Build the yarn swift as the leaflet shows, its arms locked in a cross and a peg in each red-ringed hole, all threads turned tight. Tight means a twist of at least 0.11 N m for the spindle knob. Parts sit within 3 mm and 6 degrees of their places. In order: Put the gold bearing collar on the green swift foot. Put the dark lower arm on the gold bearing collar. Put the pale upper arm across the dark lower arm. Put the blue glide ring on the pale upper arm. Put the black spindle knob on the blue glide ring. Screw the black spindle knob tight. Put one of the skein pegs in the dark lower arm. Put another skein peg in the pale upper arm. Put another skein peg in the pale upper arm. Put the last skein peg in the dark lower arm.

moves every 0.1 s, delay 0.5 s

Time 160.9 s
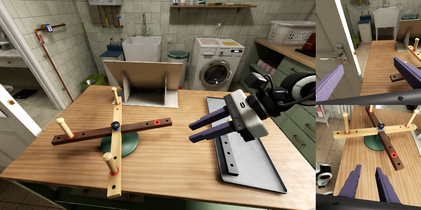C538 R521580310430570513518499598037e629543258 L371544290489542590599500512128e372573183

R550521516499515499500e495512473
R548524515500515499500e494510475
R548524515500515499500e494508478
R543524515500514499500e495506485
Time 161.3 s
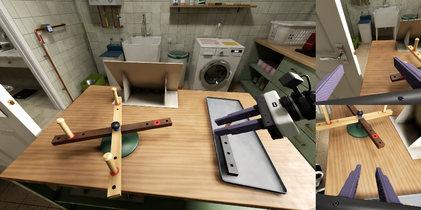C538 R547582318435570530542500591037e629555239 L371544290489542590599500512128e372574183

R533524516500512499500
R518522517500509500500
R500519517
R492513512
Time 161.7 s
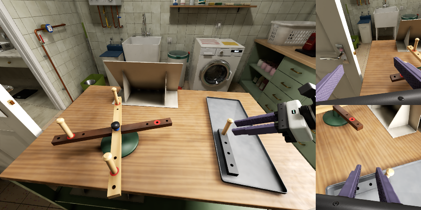C538 R569591325444570543561500579037e627561226 L371544290489542590599500512128e372574183

R494505506
hold
hold
hold
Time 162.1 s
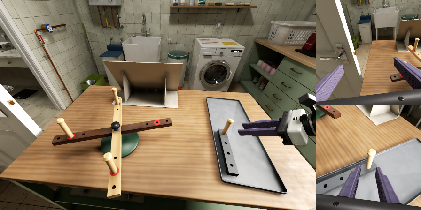C538 R580601332451570551572501569037e626562223 L371544290489542590599500512128e372574183

R494506506
R487513513e503498517
R485515516e503497521
R486514515
R489511512
